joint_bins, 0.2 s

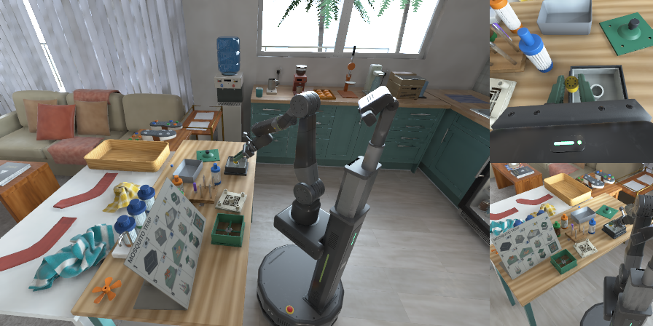R joints 0 20 100 62 39 90, 533 98 119, 52 56 -64, 73 -68 0, 23. Torso joints 384. Base. Camera -425 845 876, 64 -55 -55, -65 -76 0

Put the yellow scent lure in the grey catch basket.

137 137 120 128 123 132 40 128 128 128 128
